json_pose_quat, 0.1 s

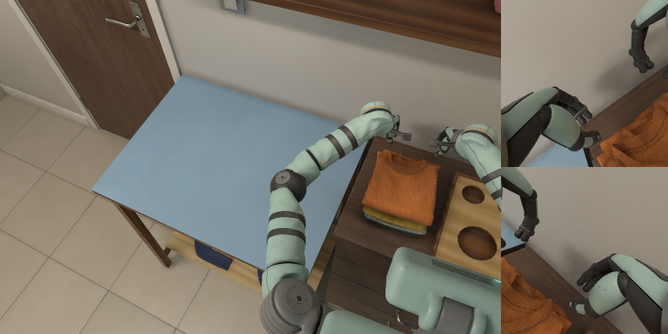R 723 10 127, -3 21 -98, 100 5 -2, 21, tips 13 23 104, 18 56 105, 3 56 105. L 721 141 126, -3 -21 -98, -100 3 2, 21, tips 13 -23 104, 18 -56 105, 4 -56 105. Base. Camera -82 149 1125, 47 29 -83, 40 -91 -10
{"right": {"position": [0.723, 0.010, 0.127], "rotation": [0.085, -0.687, -0.719, -0.067], "gripper": 0.021, "thumb": [0.013, 0.023, 0.104], "index": [0.018, 0.056, 0.105], "middle": [0.003, 0.056, 0.105]}, "left": {"position": [0.721, 0.141, 0.126], "rotation": [0.084, 0.695, -0.711, 0.065], "gripper": 0.021, "thumb": [0.013, -0.023, 0.104], "index": [0.018, -0.056, 0.105], "middle": [0.004, -0.056, 0.105]}, "base": [0.000, 0.000, 0.000]}

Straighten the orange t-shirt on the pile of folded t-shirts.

{"right": {"position": [0.721, 0.007, 0.140], "rotation": [0.079, -0.686, -0.720, -0.074]}, "left": {"position": [0.720, 0.144, 0.139], "rotation": [0.077, 0.691, -0.715, 0.070], "thumb": [0.012, -0.022, 0.105], "index": [0.018, -0.057, 0.105]}}
